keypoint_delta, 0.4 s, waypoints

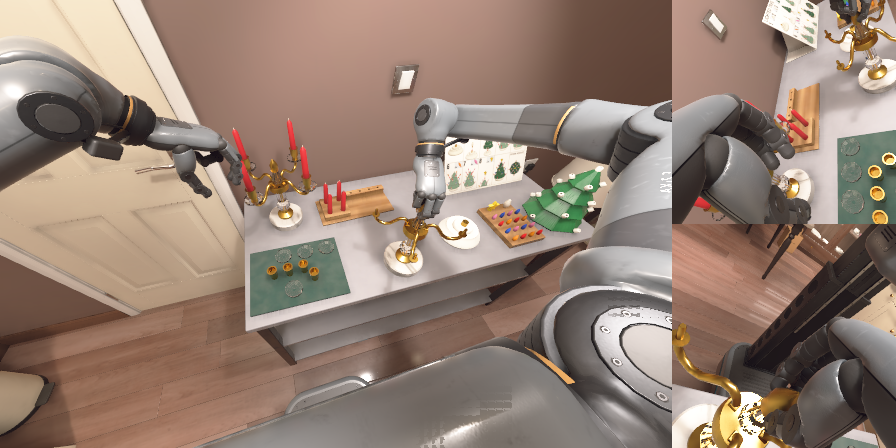R 233 429 409, 0 100 -1, -7 -1 -100, 16, tips 16 29 123, 25 63 125, 6 61 125, -14 43 56. L -223 280 336, 0 100 2, -71 1 -70, 39, tips 17 -19 124, 26 -75 125, 6 -75 125, -13 -40 67. Base. Head -16 50. Camera 689, 0 77 64, 100 0 0

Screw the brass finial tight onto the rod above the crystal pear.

R501499500501500505500500495t500497500i500502500m500502500r500501500 L500500499498499497504499504t500500500i500500500m500500500r500500500 B500500500 E500500
